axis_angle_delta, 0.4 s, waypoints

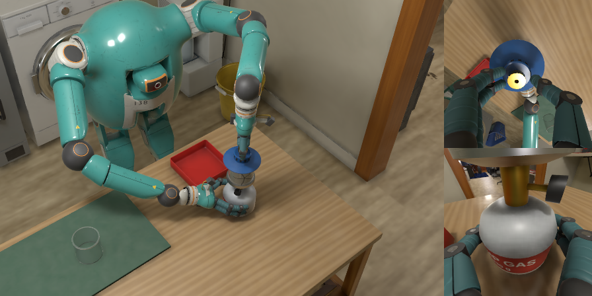R 587 69 45, 31 91 -27, 95 -32 1, 101, tips 0 -59 146, 12 58 147, -12 59 147. L 590 72 265, 0 0 -100, 79 -61 0, 39, tips 0 29 146, 12 -28 147, -12 -27 147. Base. Camera 1521 -653 1469, -57 40 -71, 55 84 3

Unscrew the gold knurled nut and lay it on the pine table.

right position: -0.1 -0.2 -0.8; rotation: -0.42 -0.89 -0.18 0.9; gripper: 8.6; thumb: 0.0 3.5 -0.1; index: 0.0 -2.6 0.0; middle: 0.0 -2.8 0.0
left position: 0.0 0.0 -0.1; rotation: 0.00 0.00 -1.00 50.6; gripper: 3.5; thumb: 0.0 -0.4 -0.1; index: 0.0 0.3 -0.1; middle: 0.0 0.3 0.0
base: 0.0 0.0 0.0
